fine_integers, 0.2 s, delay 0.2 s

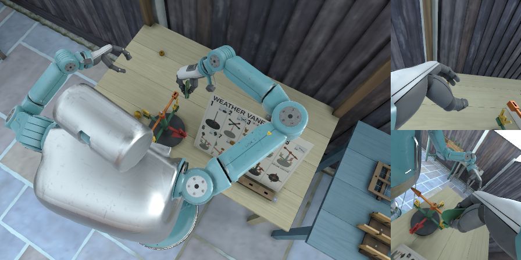R 384 -86 314, -18 0 -98, 7 100 -2, 0, tips 16 39 124, 25 50 125, 7 54 125. L 448 202 262, 7 -76 -64, -100 -9 0, 48, tips 15 -15 124, 24 -78 125, 6 -78 125. Base. Camera -91 -284 1266, 33 12 -94, 31 -95 -1
38386,-8590,31406,-1117,-29615,145,0,1584,3881,12402,2507,5025,12531,666,5407,12464,44799,20179,26225,17867,-16344,8308,4793,1514,-1504,12415,2430,-7782,12540,622,-7813,12495,0,0,0

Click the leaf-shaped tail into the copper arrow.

38436,-8660,31374,-1108,-29601,151,49,1758,5528,11748,2262,4359,12252,586,4713,12104,44845,20142,26215,17877,-16341,8313,4809,1525,-1454,12417,2428,-7802,12541,616,-7772,12492,3894,7720,-1470
